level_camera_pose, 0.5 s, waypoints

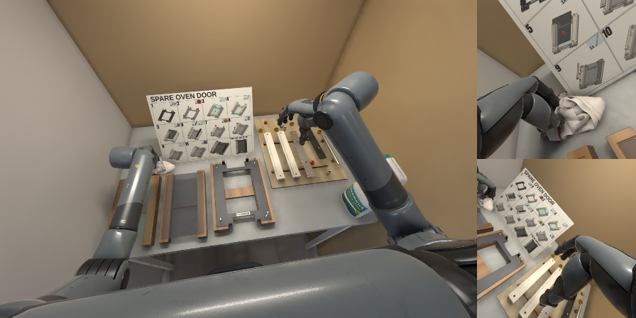R 173 426 410, 0 100 0, -47 0 88, 85, tips 17 -4 123, 28 97 125, 6 97 125, -17 97 121. L -380 678 449, 0 100 0, 22 0 -97, 8, tips 17 -33 124, 25 -58 125, 6 -55 125, -13 -54 121. Base. Camera 674, 0 82 57, 100 0 0
R543607352500600500453500588085t500500500i500500500m500500500r500500500 L405670362500600500522500403008t500500500i500500500m500500500r500500500 B500500500

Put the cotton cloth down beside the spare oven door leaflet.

L405670362500600500522500403000t500494500i499511499m500508499r500506500
